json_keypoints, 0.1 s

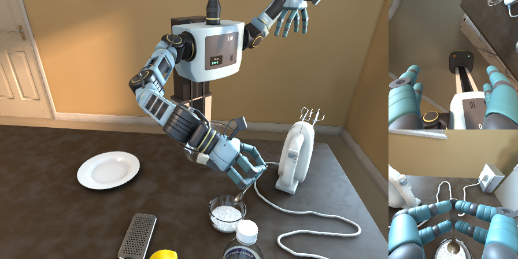R 689 -405 157, 70 52 -49, 65 -75 12, 4, tips 19 -10 109, 19 11 109, -19 10 109, -19 -9 109. L 349 145 378, 0 0 -100, 0 -100 0, 112, tips 19 66 131, 19 -66 131, -19 -66 131, -19 66 131. Camera 960 -817 541, -69 54 -49, 62 79 0
{"right": {"points": [604.5, -468.2, 214.9, 680.7, -396.4, 155.1, 696.4, -414.6, 158.0], "thumb": [18.5, -9.5, 108.8], "index": [18.6, 10.8, 108.9], "middle": [-18.6, 10.4, 109.0], "ring": [-18.6, -9.4, 109.2]}, "left": {"points": [348.9, 145.1, 497.9, 348.7, 79.5, 377.8, 348.5, 211.2, 378.0], "thumb": [18.6, 66.1, 131.0], "index": [18.6, -66.0, 131.1], "middle": [-18.6, -66.1, 131.1], "ring": [-18.6, 66.1, 131.0]}}

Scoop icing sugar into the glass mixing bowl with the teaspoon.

{"right": {"points": [603.8, -469.9, 210.7, 683.1, -400.1, 153.0, 695.7, -415.4, 155.3], "thumb": [18.5, -0.8, 102.6], "index": [18.6, -2.1, 98.6], "middle": [-18.6, -2.4, 98.8], "ring": [-18.6, 1.9, 100.6]}, "left": {"points": [348.7, 145.3, 497.9, 348.5, 79.5, 377.9, 348.4, 211.2, 377.9]}}
